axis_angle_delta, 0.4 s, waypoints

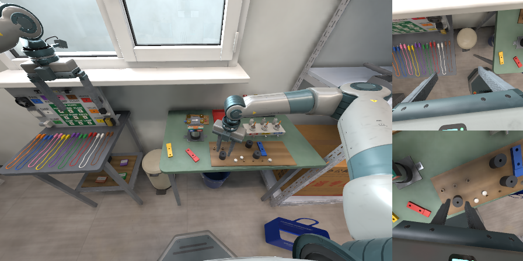R 504 -192 61, 0 0 -100, -59 -81 0, 45. L 626 395 292, 0 0 -100, 0 -100 0, 128. Base. Camera 136 -9 592, 70 -9 -71, -12 -99 0

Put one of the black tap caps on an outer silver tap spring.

right position: -0.1 0.1 -2.6
left position: 0.0 0.0 0.0
base: 0.0 0.0 0.0
